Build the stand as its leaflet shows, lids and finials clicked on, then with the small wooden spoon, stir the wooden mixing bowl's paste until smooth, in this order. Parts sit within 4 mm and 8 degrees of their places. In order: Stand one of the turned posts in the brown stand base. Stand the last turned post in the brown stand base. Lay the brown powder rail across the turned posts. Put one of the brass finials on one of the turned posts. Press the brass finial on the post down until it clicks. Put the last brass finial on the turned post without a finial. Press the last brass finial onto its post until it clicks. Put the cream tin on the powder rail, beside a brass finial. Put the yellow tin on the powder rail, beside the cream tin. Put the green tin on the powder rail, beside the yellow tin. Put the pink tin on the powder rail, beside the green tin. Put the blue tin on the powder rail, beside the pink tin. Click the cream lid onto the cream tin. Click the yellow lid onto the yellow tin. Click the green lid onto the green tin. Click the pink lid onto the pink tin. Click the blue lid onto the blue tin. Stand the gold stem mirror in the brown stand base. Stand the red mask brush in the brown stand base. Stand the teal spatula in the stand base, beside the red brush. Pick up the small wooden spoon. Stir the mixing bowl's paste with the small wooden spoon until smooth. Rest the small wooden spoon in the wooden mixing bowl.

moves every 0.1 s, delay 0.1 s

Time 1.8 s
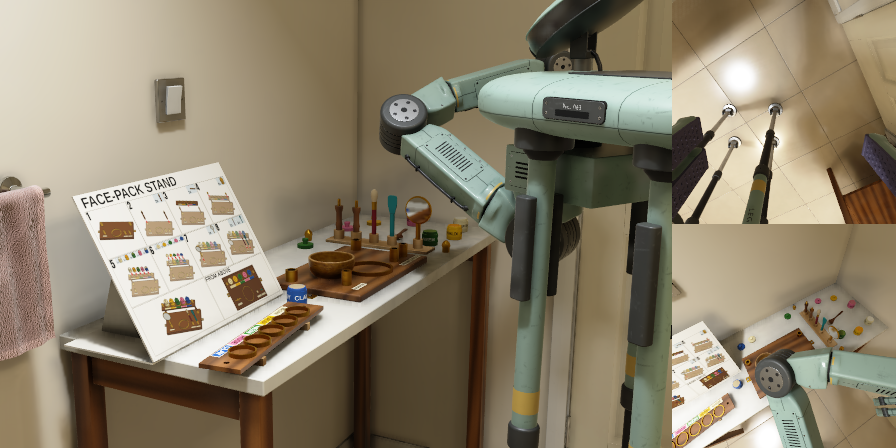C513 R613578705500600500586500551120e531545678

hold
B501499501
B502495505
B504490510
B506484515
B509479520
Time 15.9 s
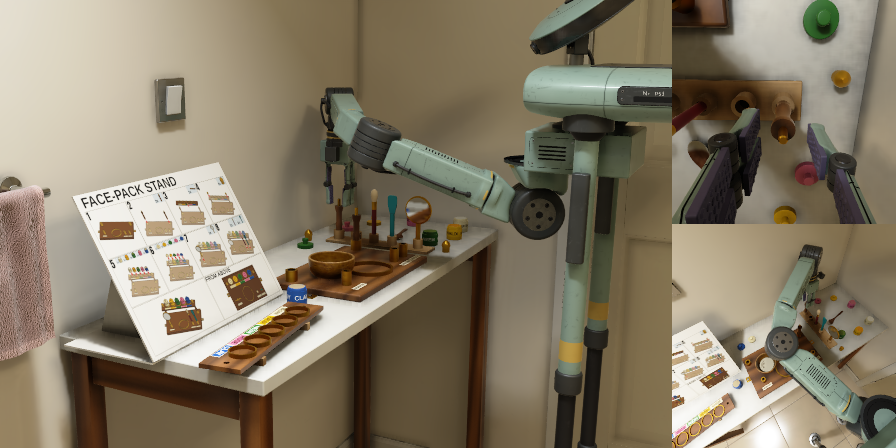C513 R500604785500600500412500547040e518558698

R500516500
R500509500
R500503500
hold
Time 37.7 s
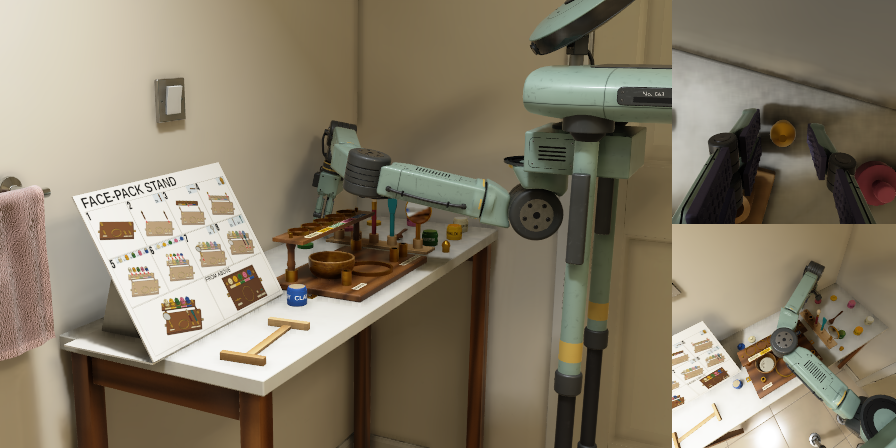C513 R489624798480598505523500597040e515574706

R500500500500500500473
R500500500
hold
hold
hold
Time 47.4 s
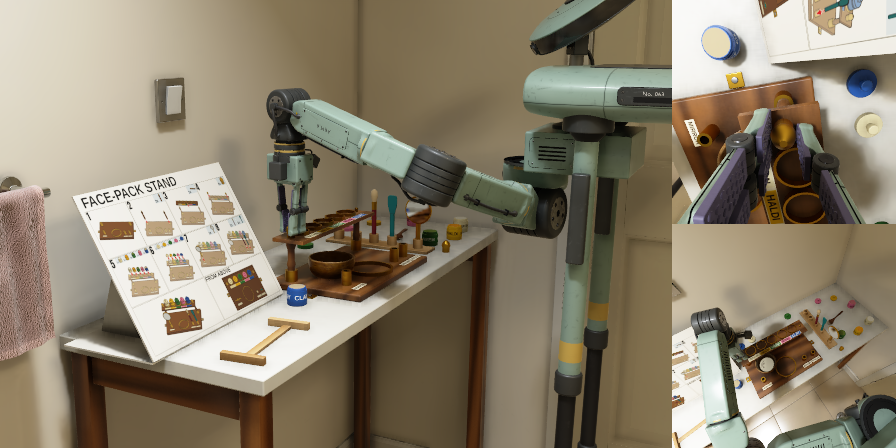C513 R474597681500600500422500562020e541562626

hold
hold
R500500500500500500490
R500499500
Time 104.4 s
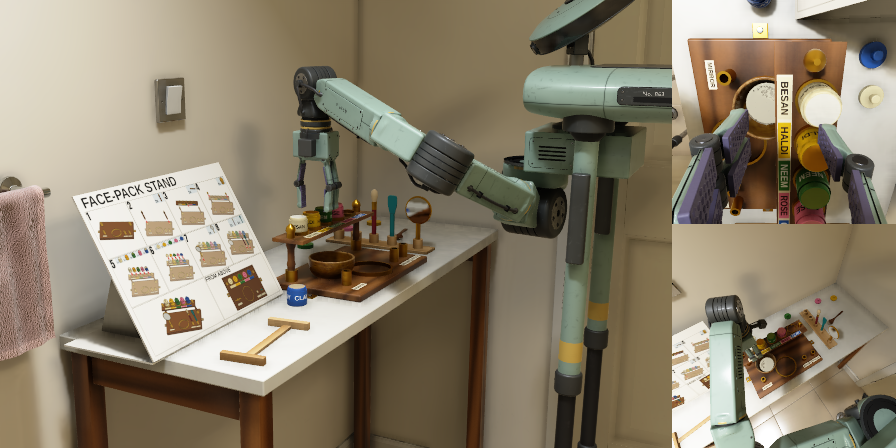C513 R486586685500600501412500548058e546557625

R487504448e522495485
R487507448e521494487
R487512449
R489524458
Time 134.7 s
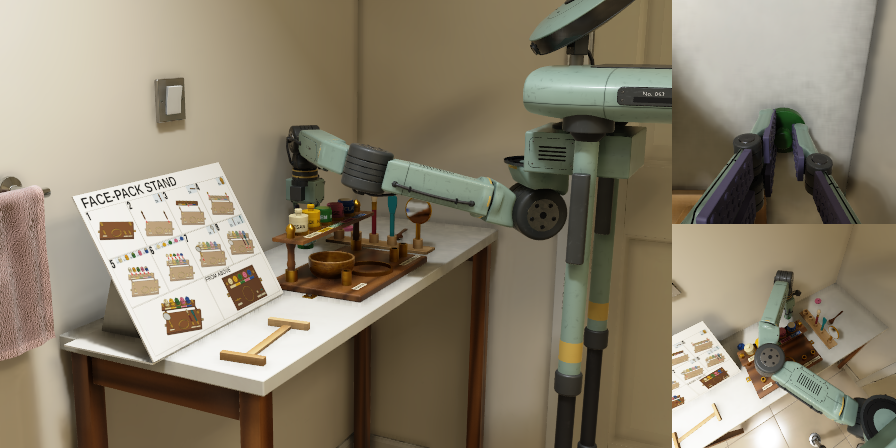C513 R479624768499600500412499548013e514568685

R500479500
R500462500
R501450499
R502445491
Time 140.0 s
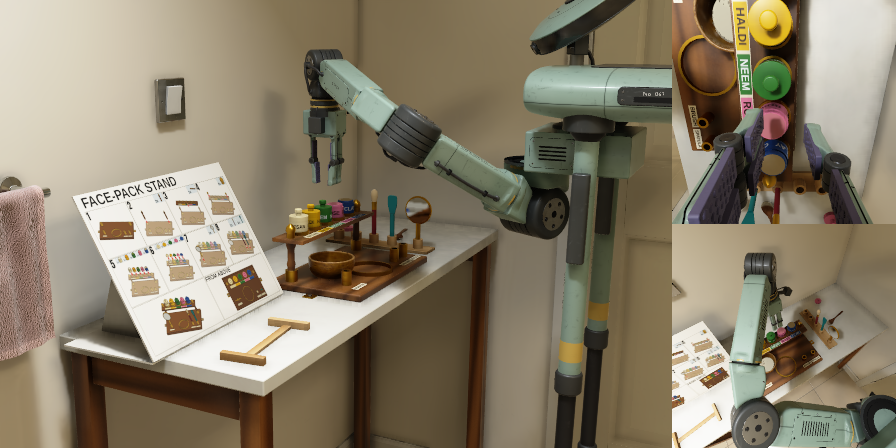C513 R493580730501600500412500548034e529547655

R508518555
R508518555
R508518555e485509542
R508518554500500501500e484515544
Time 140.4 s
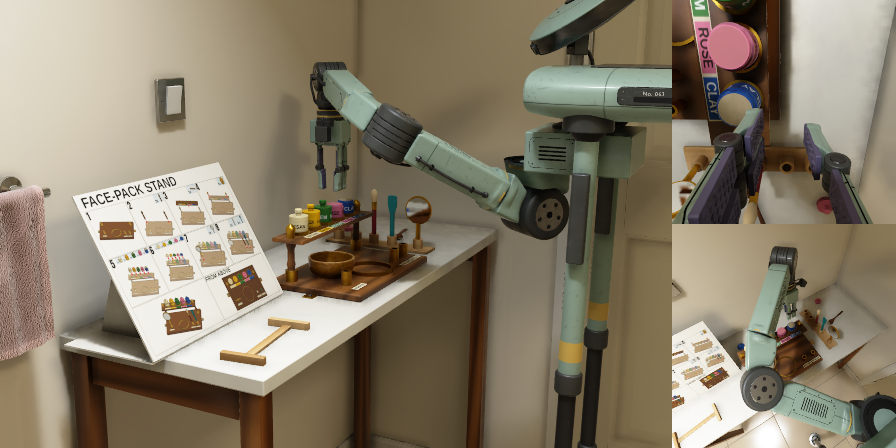C513 R496587753501600500412501548034e523549672

R508518554e487515546
R509519555
R508518554
R508518554
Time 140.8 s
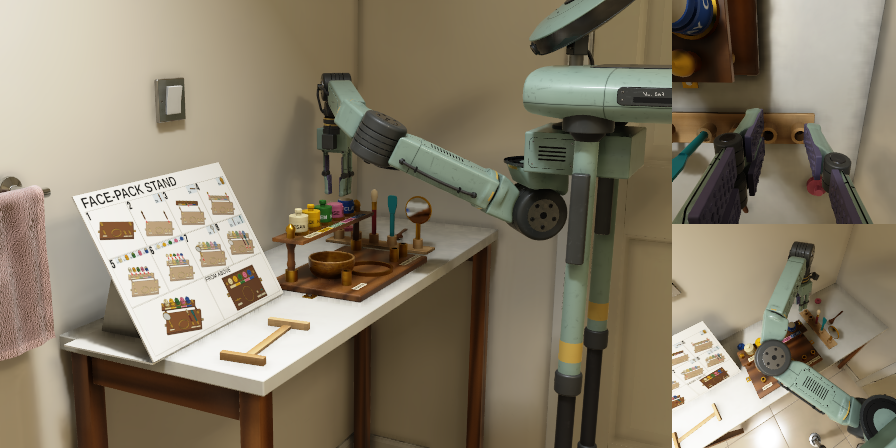C513 R500595775501600499412501548034e519554692

R508518555
R508518554
R508518554
R508519554
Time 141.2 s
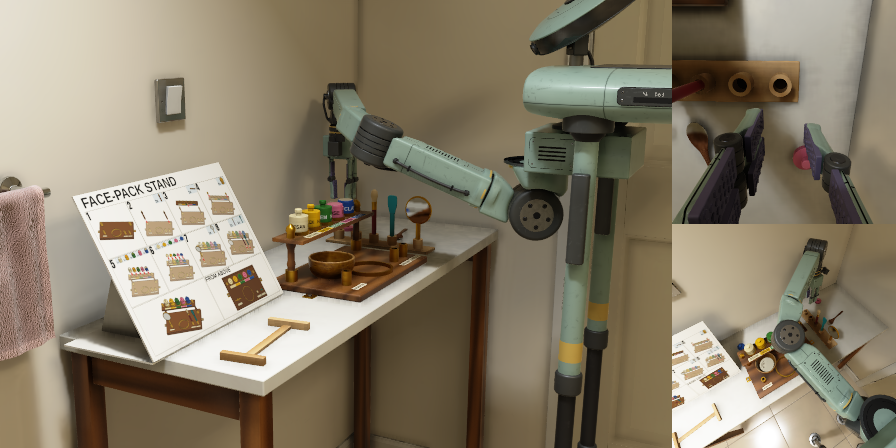C513 R503602797501600499412501548034e521558713

R506523548
R506526542
R503527526
R501522511
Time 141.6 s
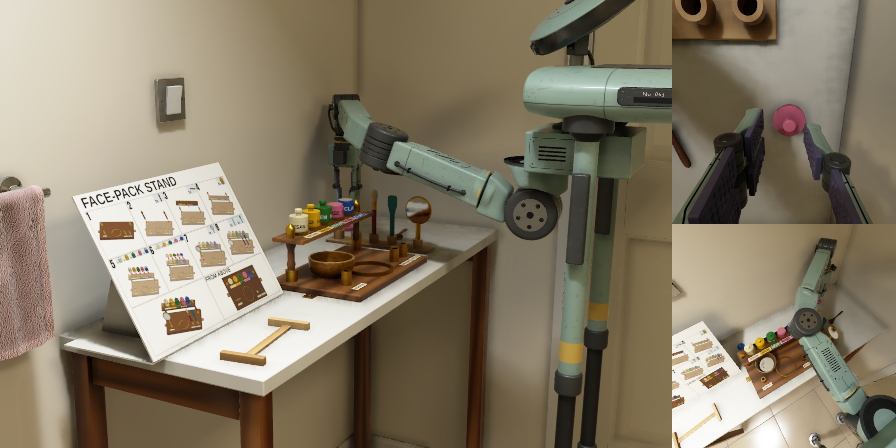C513 R506611816501600499412501548034e526564730

R499513501
R499505499
hold
hold
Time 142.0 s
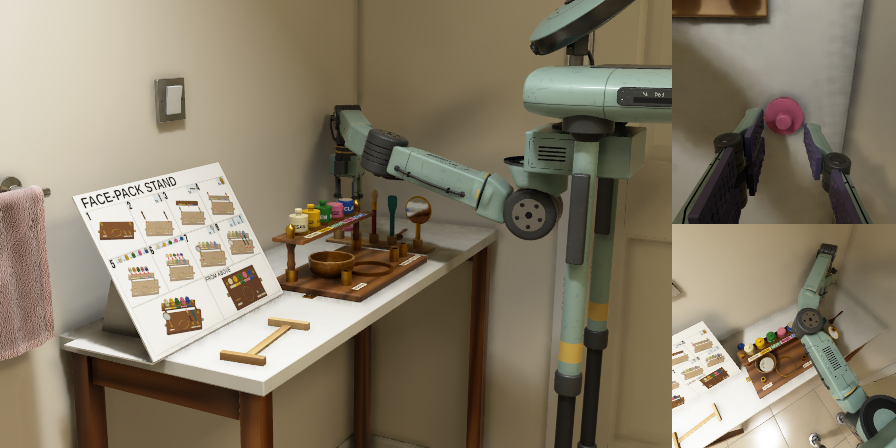C513 R506616817500600500412500548034e525566729

R500509500
R500517499
R500522499
R499518499
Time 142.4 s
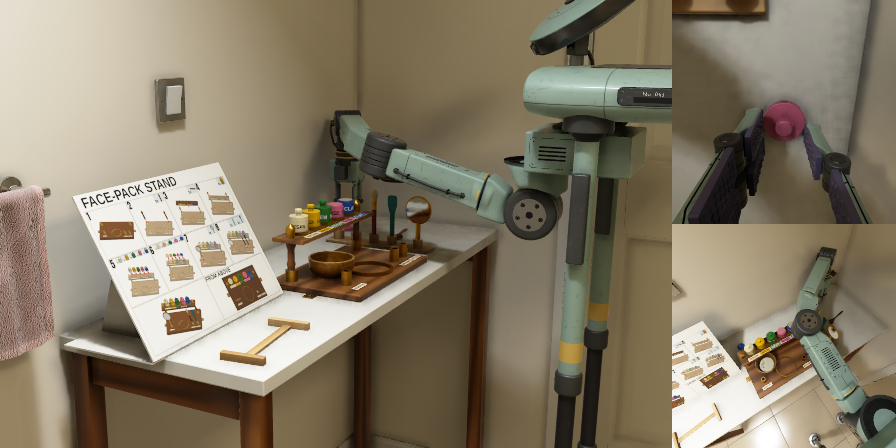C513 R506622816500600500412500548034e524568728

R500511500
hold
R500501500500500500490
R500501500500500500490
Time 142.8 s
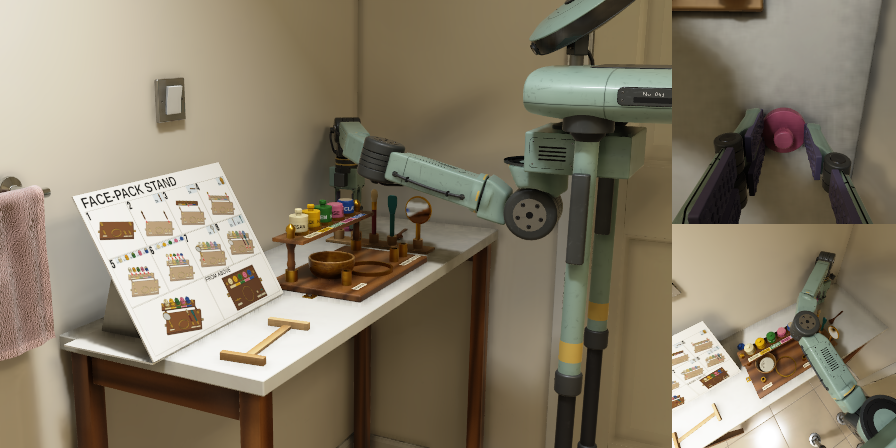C513 R506624816500600500412500548034e523570728

R500501500500500500490
R500501500500500500490
R500501500500500500490
R500501501500500500490
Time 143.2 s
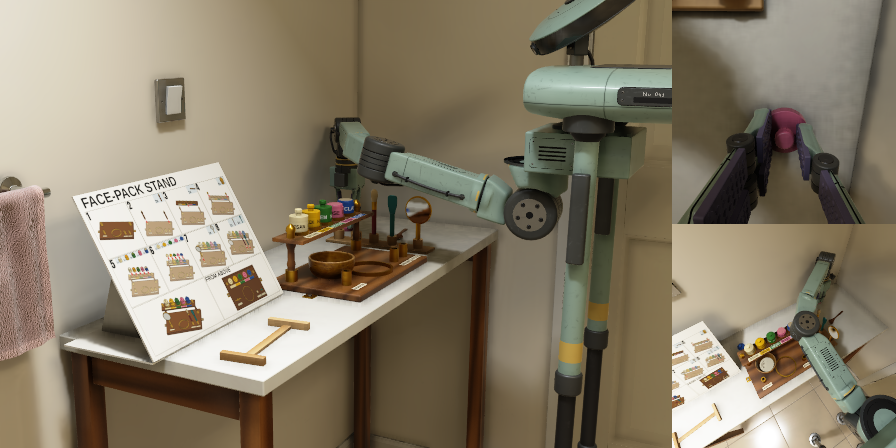C513 R506624816500600500412500548015e523570728

R500500501500500500494
hold
R500500500
hold
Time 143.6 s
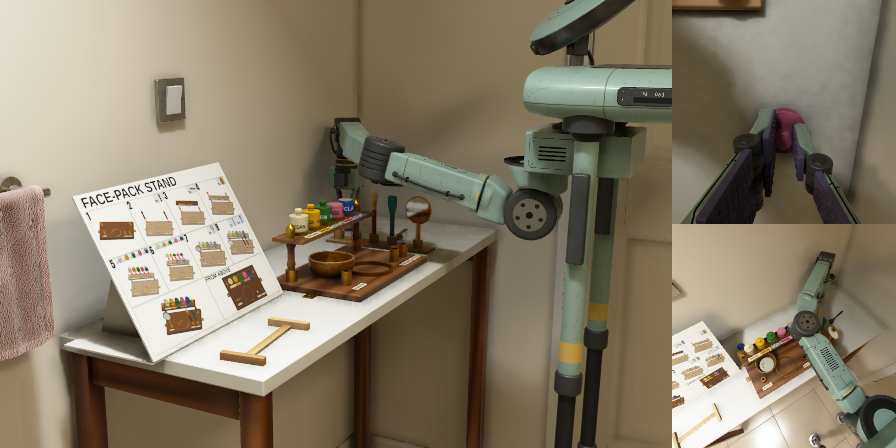C513 R506624817500600500412500548013e523570728

R500499500
R500491500
R500481499
R499467494
R498460486
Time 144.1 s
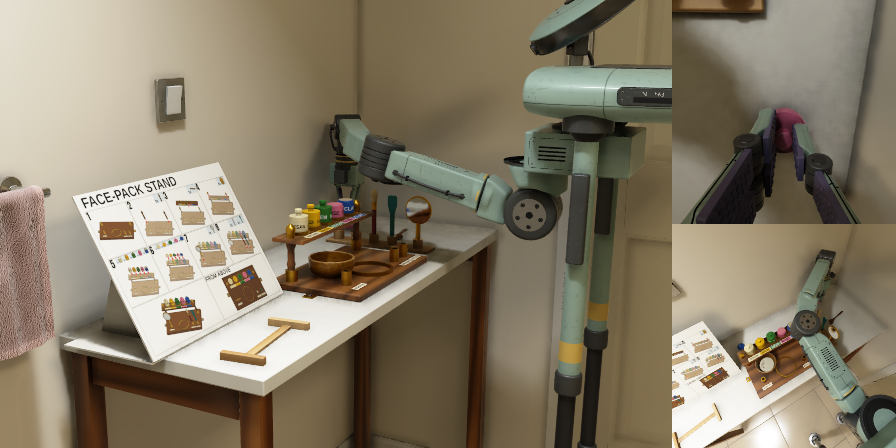C513 R506619816500600500412500548013e524566728

R497464470
R496473456500500500490
R495479448
R495480447
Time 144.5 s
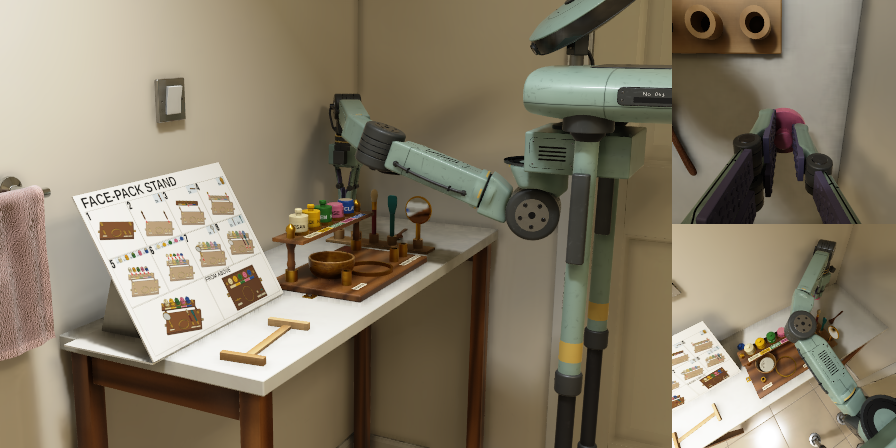C513 R504606803499600501412499548013e520559712

R495480447
R495480447
R495481447
R495481446
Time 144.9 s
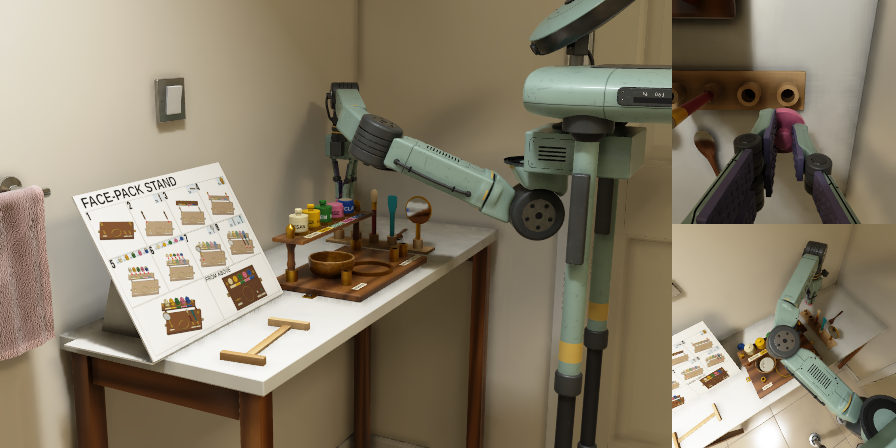C513 R502597782499600501412499548012e519554691

R495480446
R494480446
R495481448
R495481448
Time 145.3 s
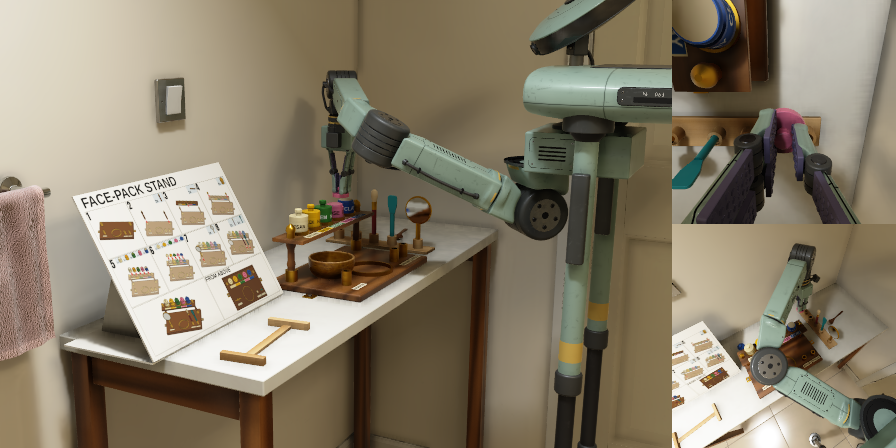C513 R500589760499600501412499548012e522551672

R495480446
R494480446
R495481449
R495484454
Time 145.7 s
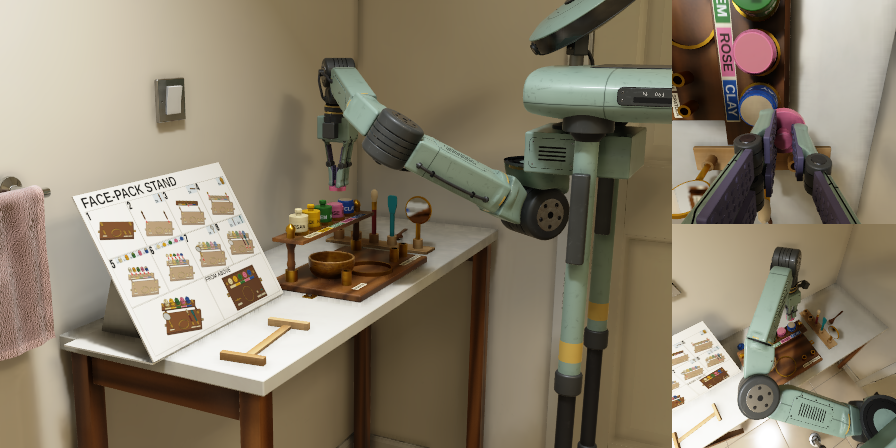C513 R498581738499600501412499548012e528550655

R497496467
R498507481
R499508493
hold
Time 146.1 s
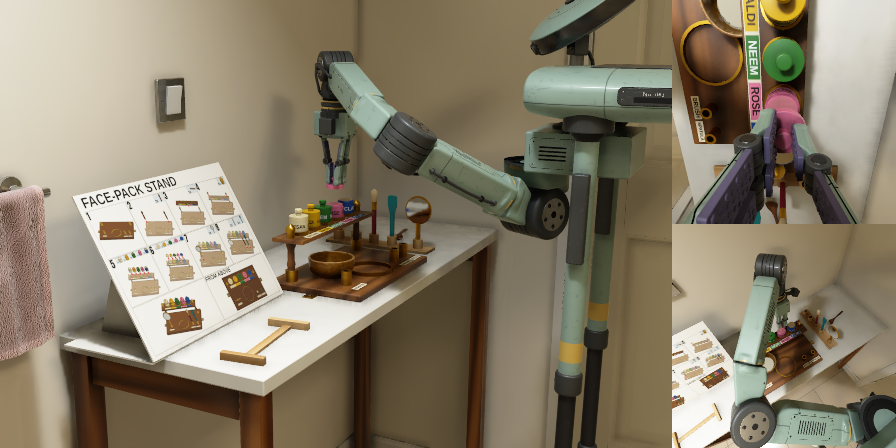C513 R497580727500600500412499548012e530551648

hold
R499509500500500499500
R499518499
R499521499500500499500
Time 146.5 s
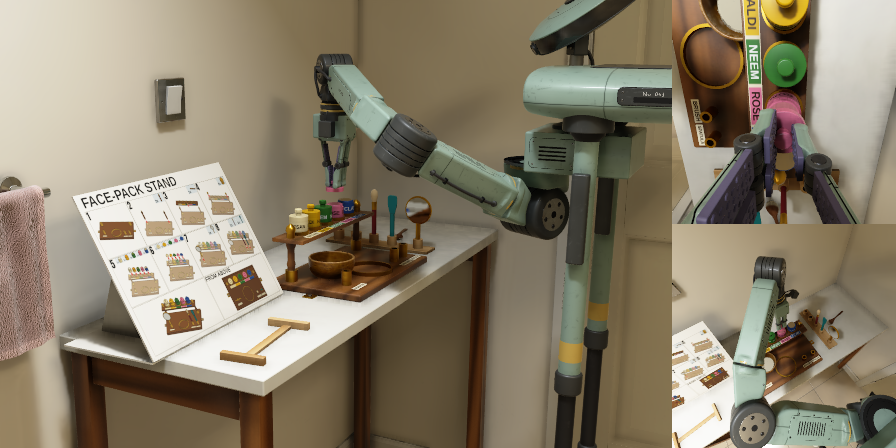C513 R497583726500600500412500548012e530553648

R500518499
R500515500
R500513500
R500511500
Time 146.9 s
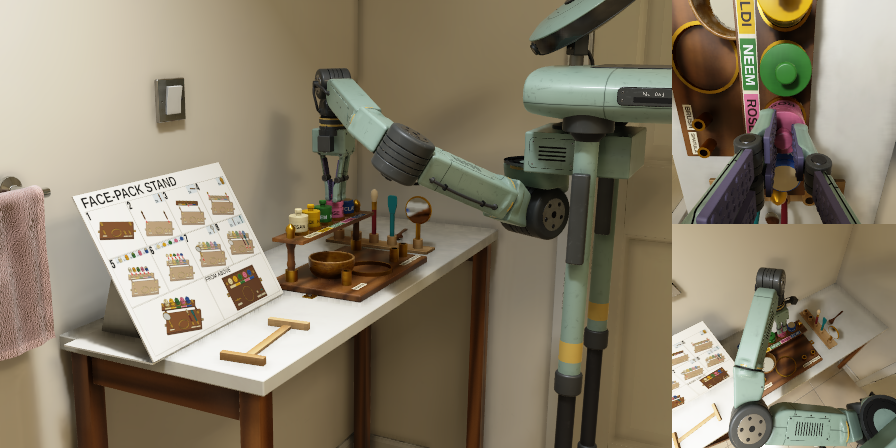C513 R497589726501600500412500548012e529556646

R500514500
R499514500
hold
R499510500
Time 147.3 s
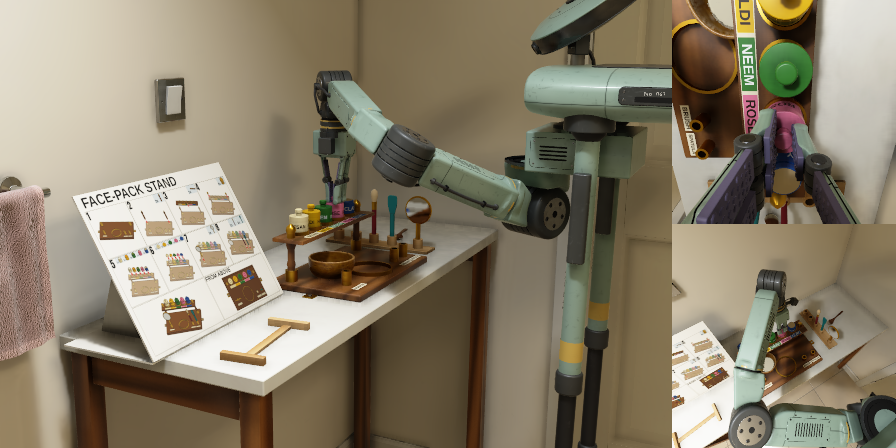C513 R497590726500600501412500548012e529556646

R499505500
R499501500
R499497499
R500496499
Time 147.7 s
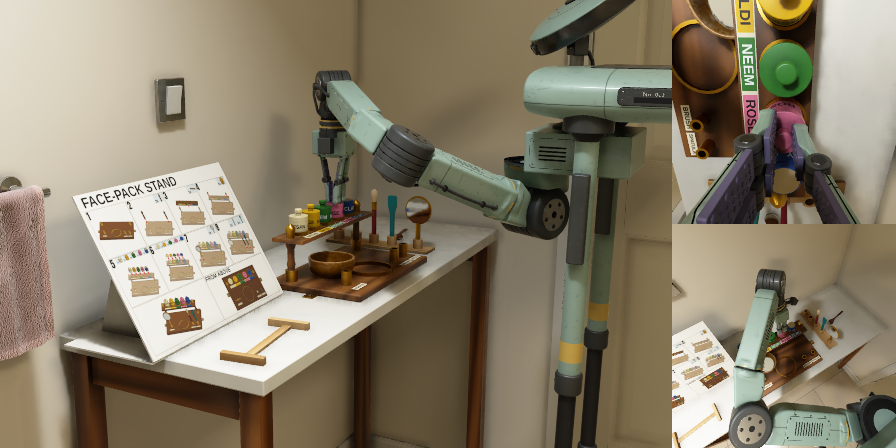C513 R497589726501600500412501548012e529556646

hold
hold
hold
R500503500
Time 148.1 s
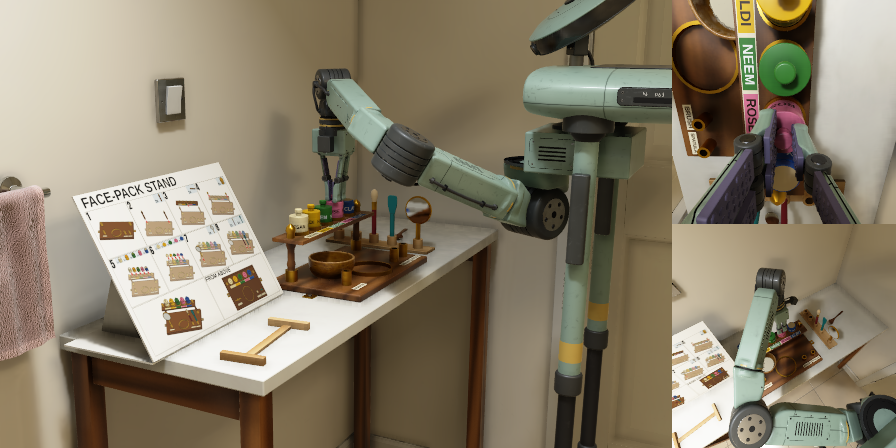C513 R497589726501600500412501548012e529555646

R500505500500500500517
R500505500
hold
hold
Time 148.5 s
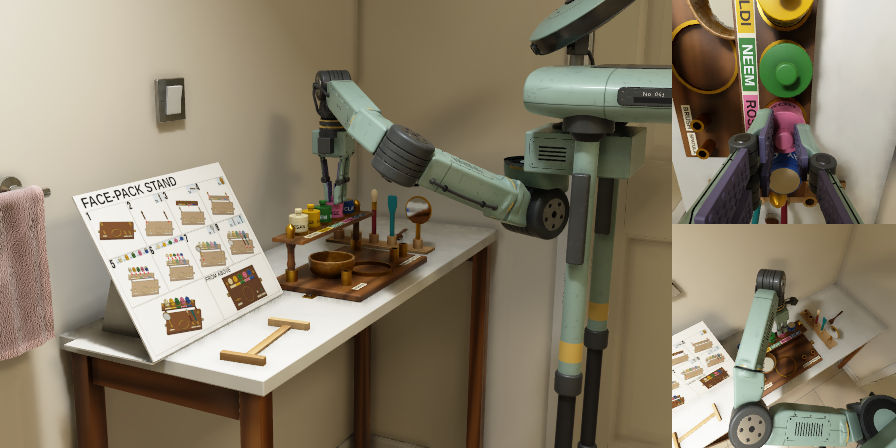C513 R497589726501600500412500548025e529556646

hold
hold
R499501500
R499494501e502493502
R497484504
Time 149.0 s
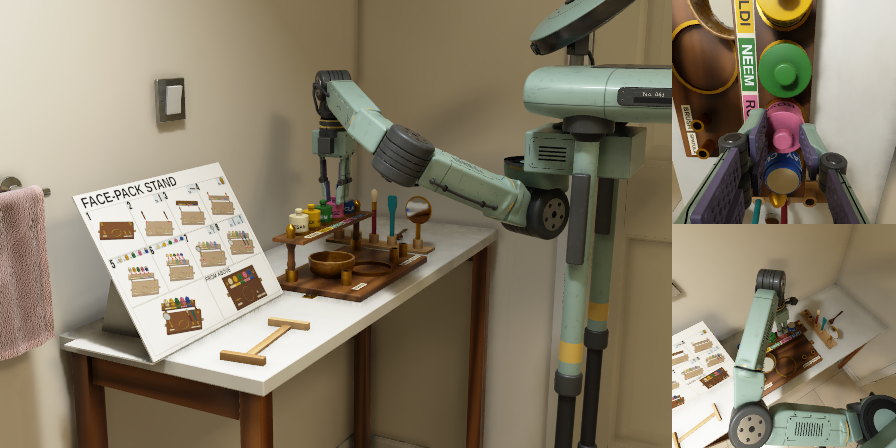C513 R497589726501600500412501548029e529555647

R490472513
R480470518500500500505
R469485505499500501500
R462505485498500502500
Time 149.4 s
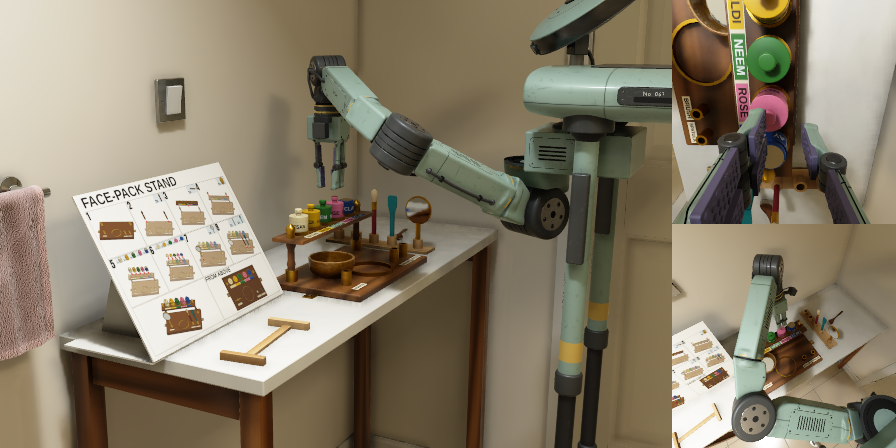C513 R491579731501600500412501548033e527550656

R459519470497500502500
R460524465497500502500
R461525464498500502500
R461526464498500502500
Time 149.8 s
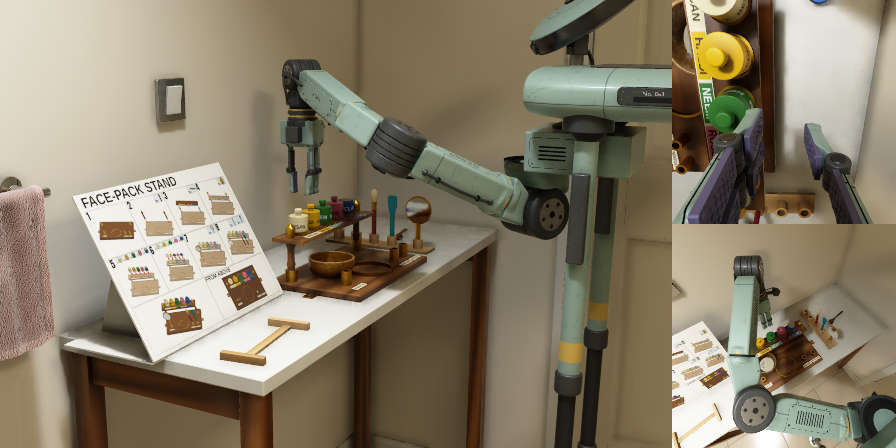C513 R475586720499600496412501548034e526555652

R462526464497500502500
R462526465497500502500
R463527465497500503500
R464530466497500503500
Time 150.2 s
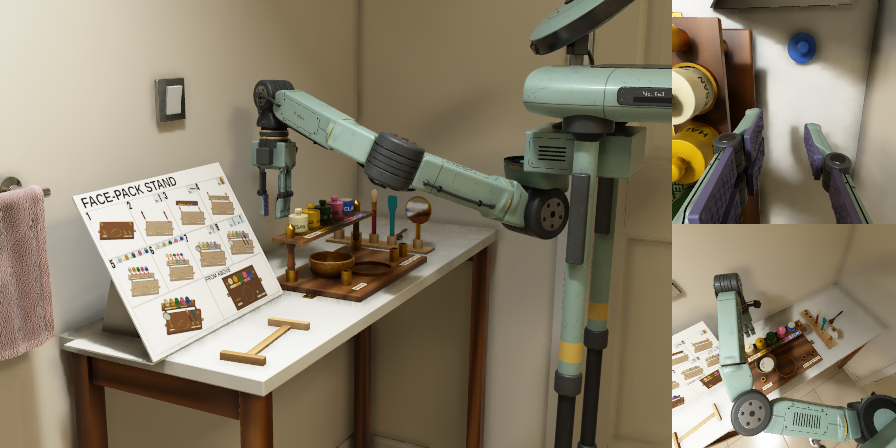C513 R460596705498600493412501548034e525561650

R472536473
R481540483
R490536491
R496526496
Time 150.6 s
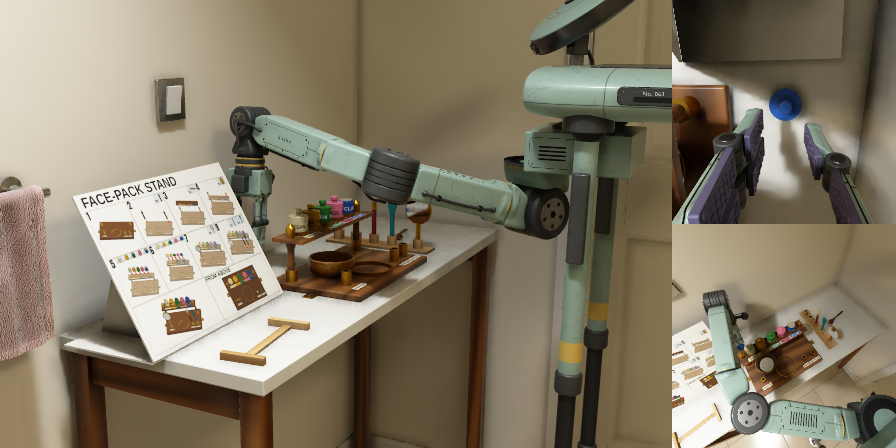C513 R449611695496600491412500547034e523568648

R500513500
hold
hold
hold
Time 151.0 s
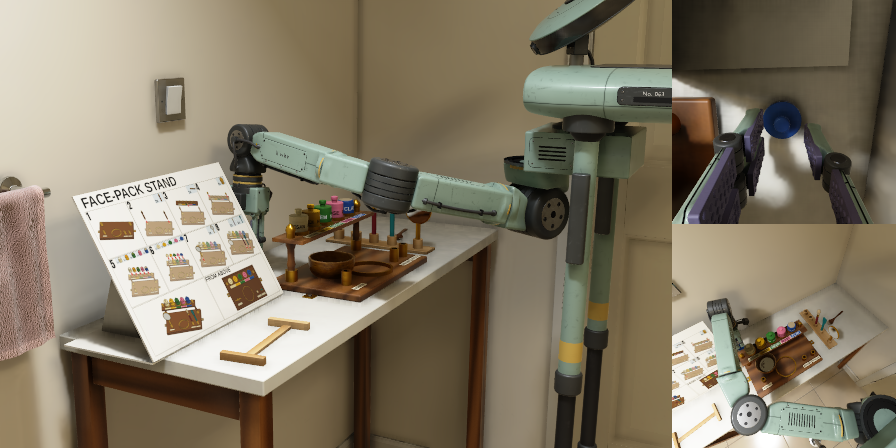C513 R449616695495599491412500548034e523570647

R500508500
R500516500
R500520500
R500517500
R501510500
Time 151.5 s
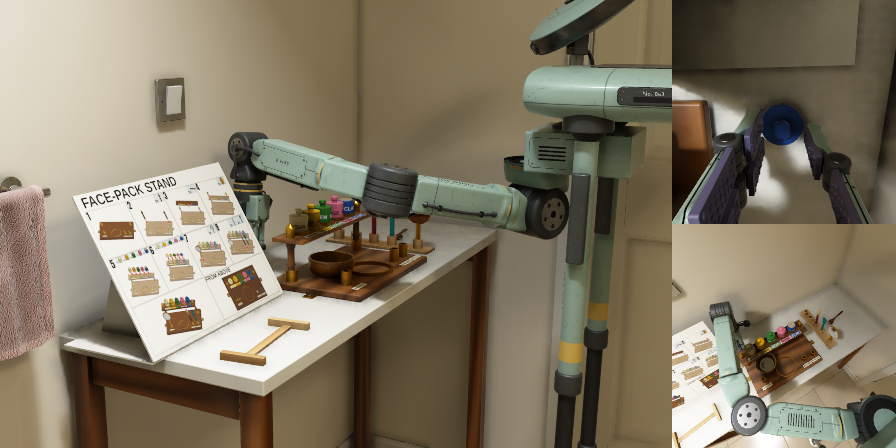C513 R449622695495599491412500548034e523573646

hold
R500500500
R500500500500500500474
hold
R500500500
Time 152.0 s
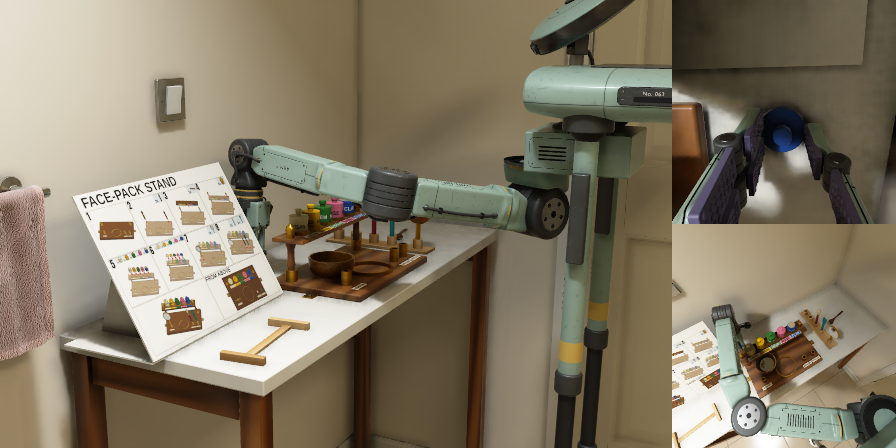C513 R449624695495599491412500548034e523574646

hold
hold
hold
hold
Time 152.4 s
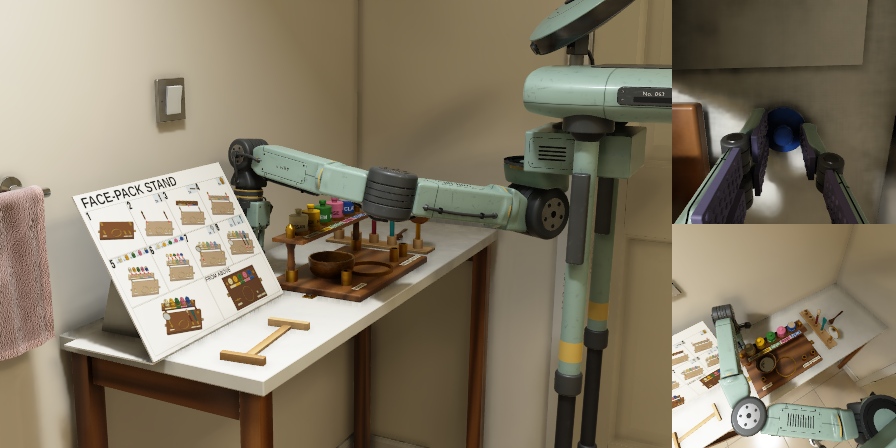C513 R449624695495599491412500548019e523574646

hold
hold
hold
hold
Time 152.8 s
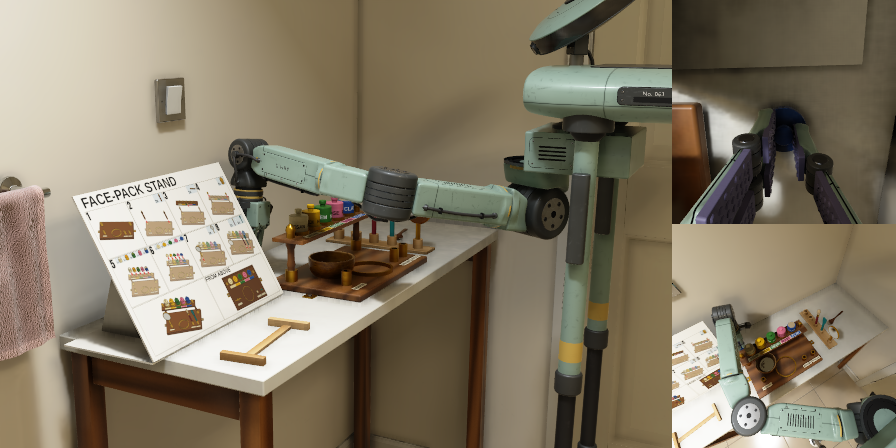C513 R449624695495599491412500548014e523574646

hold
R500499500
R502491502
R506482506
R516475517
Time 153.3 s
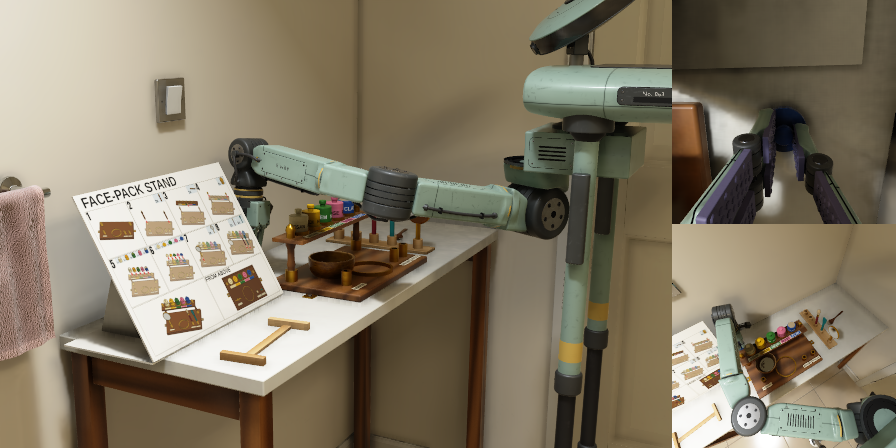C513 R449622696495599491412500548014e523572646

R526472528
R532471534
R535469537
R535469537
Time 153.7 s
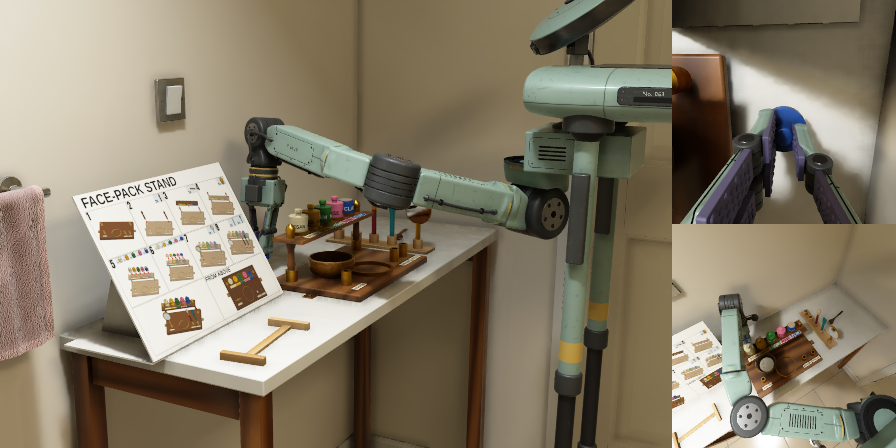C513 R460610707494599491412499548014e524565648

R535468537
R535468538
R535468538
R535469538
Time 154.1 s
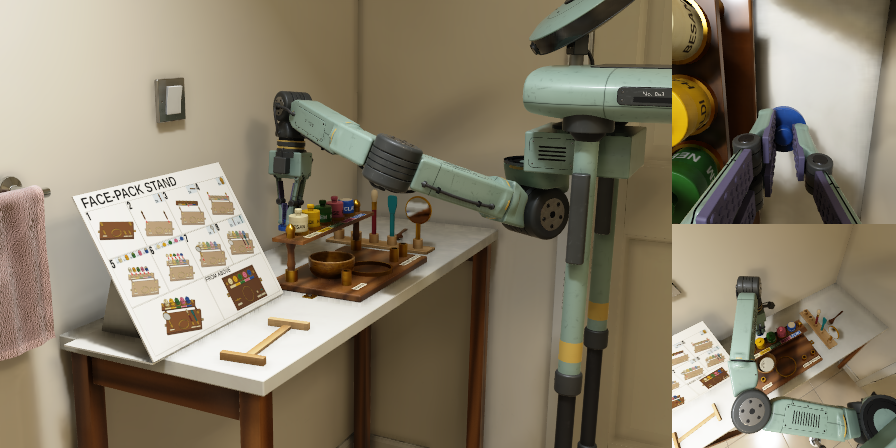C513 R474597722495599491412500548014e524557654

R535469537
R534469536
R535469535
R538476525
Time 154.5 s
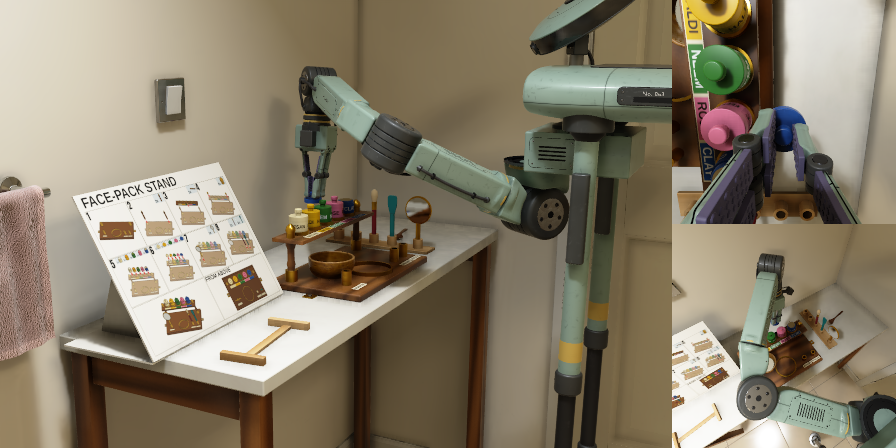C513 R489584737495599491412500548014e525549664

R539485512
R532495498500500500500
R519503489
R508505490
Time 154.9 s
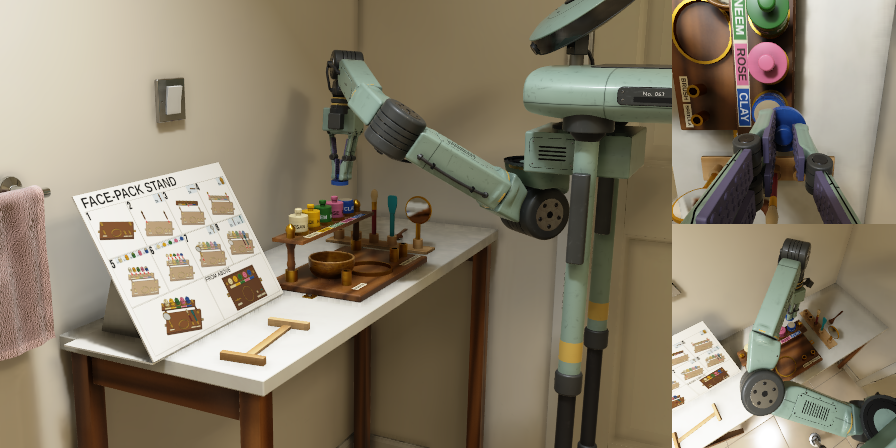C513 R503579741494599491412499548014e527546662

hold
hold
hold
R500508500500500499500
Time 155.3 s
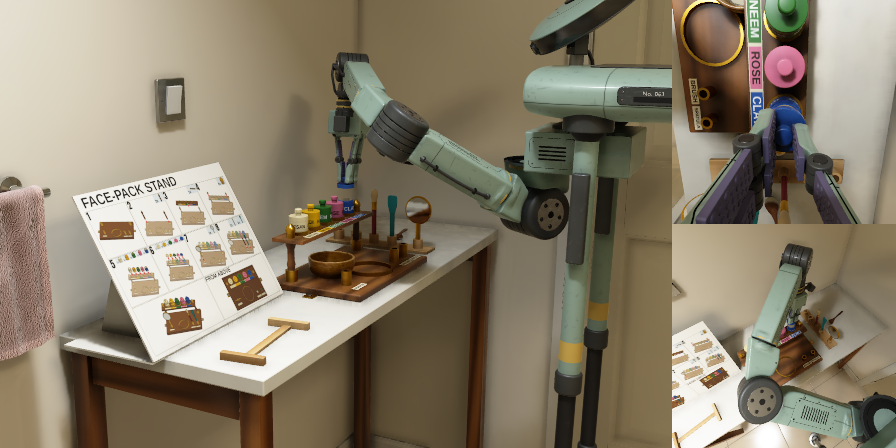C513 R504580739495599491412500548014e527546661

R500516500500500498500
R500520500
R500518500
R500514500
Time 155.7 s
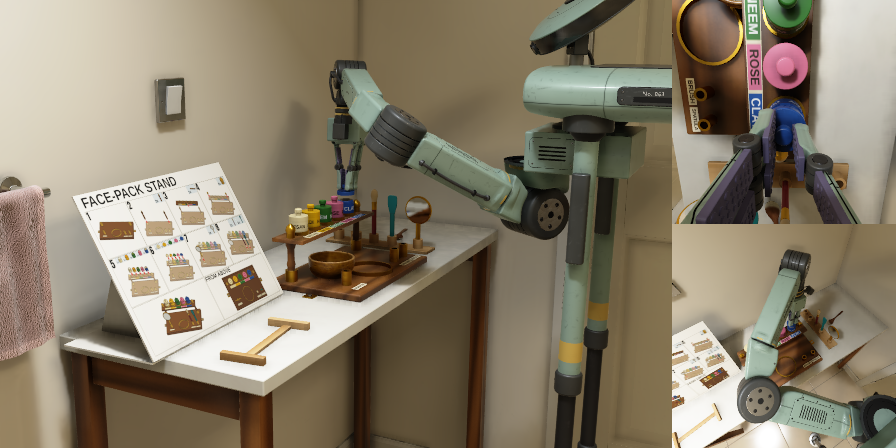C513 R504586739497600491412501548014e526549660

R500512500
R500512500
R500513500
R499513500
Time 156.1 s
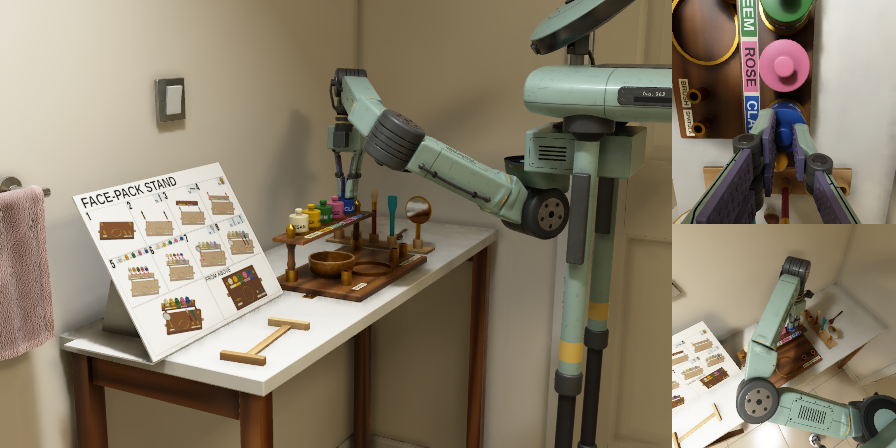C513 R504589739496600491412501548014e526550659

R499512500
R499508500
R499503500
R499499500
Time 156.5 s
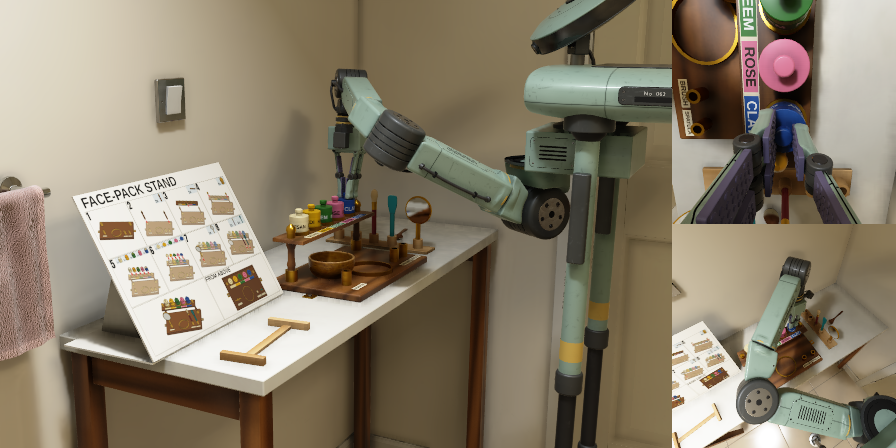C513 R504589739496600491412501548013e526550659

R500495500
hold
R500496500
R500499500
